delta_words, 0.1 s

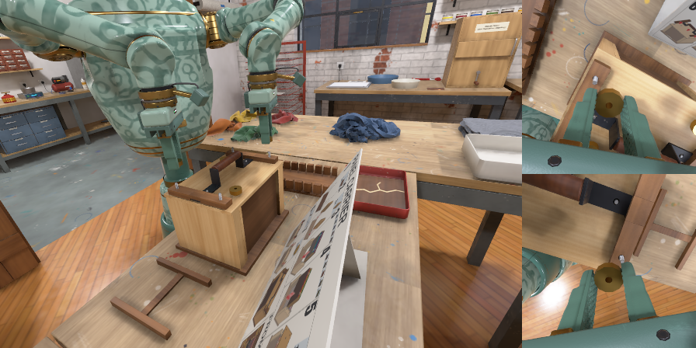R -203 209 495, 0 100 1, 6 1 -100, 26. L 0 207 607, 1 100 -2, -21 -1 -98, 26. Base. Camera 457, -3 46 89, 100 7 0

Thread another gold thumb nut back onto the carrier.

R left 10 up 1 near 12 tipaway 0 close 11 L right 8 up 2 away 14 ccw 4 close 10 B500500500
